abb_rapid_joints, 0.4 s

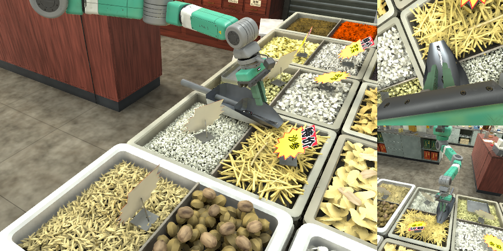R joints -40 82 85 55 -71 -70 -6, 716 163 63, 36 7 -93, -16 -98 -13, 12. Torso joints 10. Base. Camera 1013 -739 596, -44 70 -57, 85 53 0
MoveAbsJ [-40.4,82.4,85.2,55.4,-71.4,-70.2,-5.5], vmax, fine, tool0;
g_MoveTo 12.4;
Set_torso [10.4];
Set_base [0.0,0.0,0.0];

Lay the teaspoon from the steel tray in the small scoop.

MoveAbsJ [-48.9,87.7,82.1,72.9,-73.7,-78.9,-13.0], vmax, fine, tool0;
g_MoveTo 49.5;
Set_base [-0.2,0.0,0.0];
